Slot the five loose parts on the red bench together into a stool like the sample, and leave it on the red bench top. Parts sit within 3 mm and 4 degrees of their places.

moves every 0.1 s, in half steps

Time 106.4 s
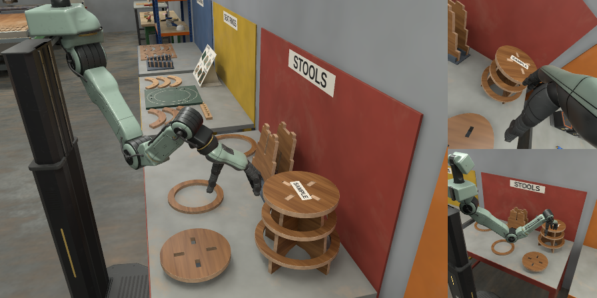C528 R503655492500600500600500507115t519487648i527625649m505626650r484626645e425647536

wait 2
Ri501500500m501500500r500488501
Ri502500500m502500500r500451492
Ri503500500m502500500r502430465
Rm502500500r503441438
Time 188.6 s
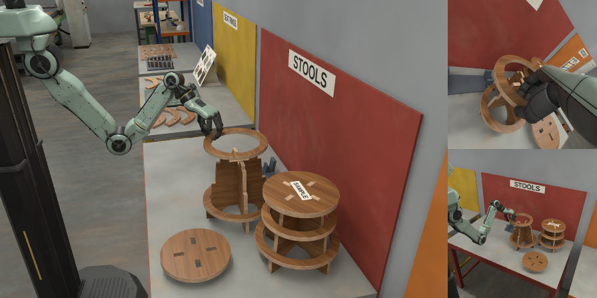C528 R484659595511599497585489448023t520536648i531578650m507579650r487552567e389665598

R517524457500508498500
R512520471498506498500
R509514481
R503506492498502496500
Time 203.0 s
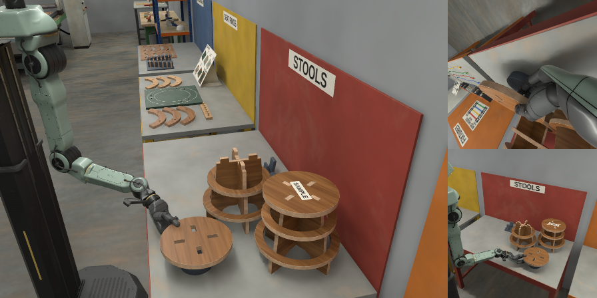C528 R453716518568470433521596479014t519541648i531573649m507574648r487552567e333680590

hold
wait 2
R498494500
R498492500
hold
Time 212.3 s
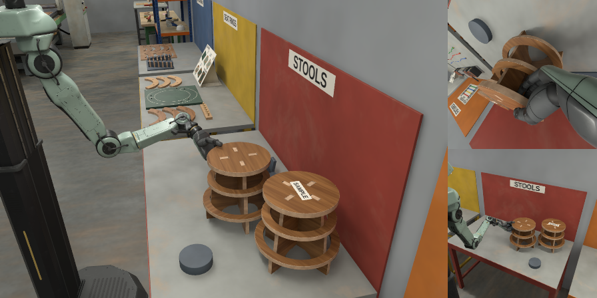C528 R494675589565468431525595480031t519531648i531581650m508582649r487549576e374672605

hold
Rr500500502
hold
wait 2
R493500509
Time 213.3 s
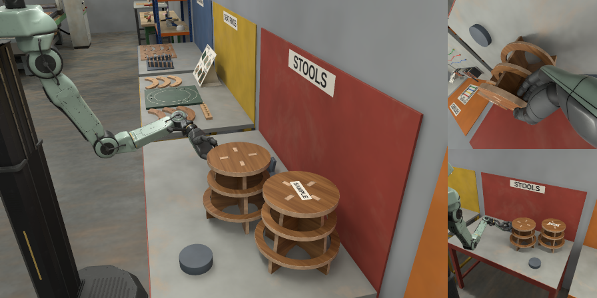C528 R487675596566469431525595480031t520531649i531581650m508581650r487549579e369673606

R446500552t500491500i500509500m500509500
R448500552t500489500i500510500m500511500
R451500548t500489500i500510500m500511500
R459500541t500489500i500511500m500511500
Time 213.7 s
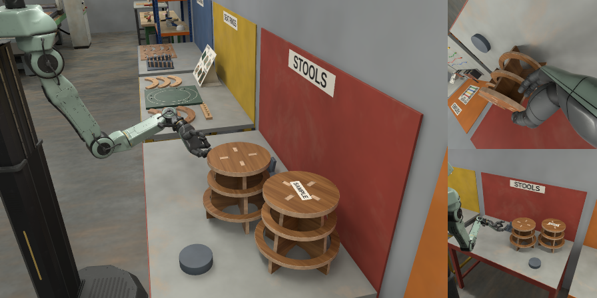C528 R476675607566469432525595480052t519521649i531592650m508592650r487549579e364675608

R466498533t500492500
R476498524
R485500515
R493500509
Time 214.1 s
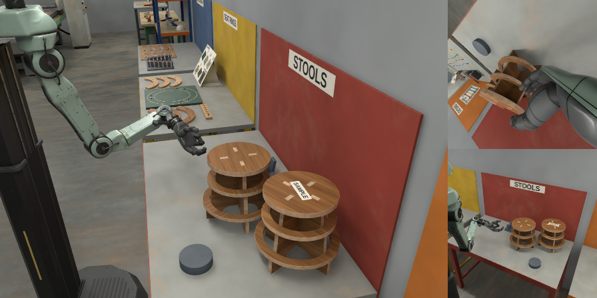C528 R469675614566468431525595480070t519512649i531601650m508601650r487549579e362675609

hold
hold
hold
hold
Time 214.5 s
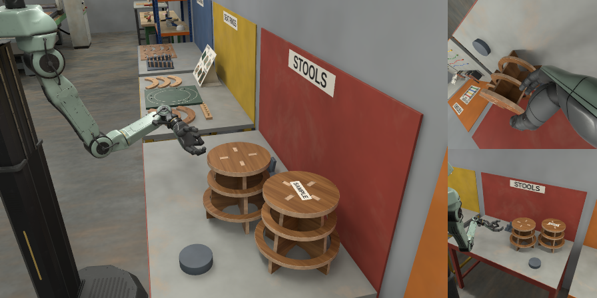C528 R469675614565468431525595480070t519512649i531601650m508601650r487549579e362675609

hold
hold
hold
hold
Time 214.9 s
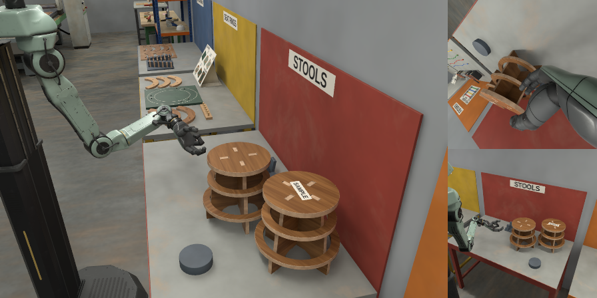C528 R469675614565468431525595480070t519512649i531601650m508601650r487549579e362675609

done
